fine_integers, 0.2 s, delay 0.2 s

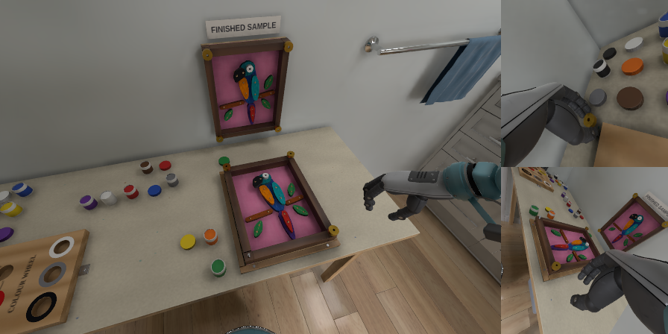R 397 -294 146, -1 0 -100, 65 76 0, 31, tips 15 23 125, 24 69 125, 6 70 126. L 315 796 15, -1 0 -100, -45 -89 1, 30, tips 15 -24 124, 24 -70 125, 6 -69 125. Base. Head 0 49. Camera 165 0 554, 66 0 -75, 0 -100 0
39746,-29449,14613,-10782,-29440,4,3138,1497,2343,12464,2388,6939,12530,636,7023,12576,31464,79557,1479,30516,-7288,-84,3037,1479,-2401,12445,2356,-6958,12537,648,-6918,12491,0,0,0,0,8487

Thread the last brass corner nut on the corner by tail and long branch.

39743,-29452,14608,-10782,-29439,4,3133,1427,2290,12461,2384,6865,12549,629,7079,12574,31497,79538,1488,30516,-7289,-74,2056,1479,-2902,12445,2355,-6456,12538,648,-6518,12491,1,3,1,-12,8489
